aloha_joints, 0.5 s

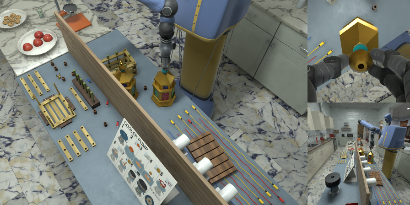R joints 115 11 -106 131 -66 12 -8, 479 72 1129, -1 0 -100, -81 -59 1, 32, tips 0 -27 176, 15 28 178, -15 27 178. Torso joints 819. Base. Camera 1282 645 2202, -43 -35 -83, -63 78 0
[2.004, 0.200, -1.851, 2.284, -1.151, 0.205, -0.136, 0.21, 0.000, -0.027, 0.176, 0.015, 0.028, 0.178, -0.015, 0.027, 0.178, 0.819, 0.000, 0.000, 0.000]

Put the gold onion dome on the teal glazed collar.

[1.997, 0.197, -1.861, 2.283, -1.146, 0.192, -0.137, 0.11, 0.000, -0.020, 0.174, 0.015, 0.023, 0.176, -0.015, 0.020, 0.176, 0.818, 0.000, 0.000, 0.000]
